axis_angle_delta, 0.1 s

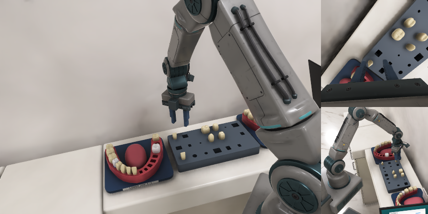R 493 -232 108, 1 -1 -100, -100 -7 -1, 42. Base. Camera 77 379 627, 54 -66 -52, -81 -58 -11

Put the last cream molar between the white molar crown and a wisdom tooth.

position: -3.5 -3.5 -0.1; rotation: 0.00 0.00 -1.00 19.8
base: 0.0 0.0 0.0
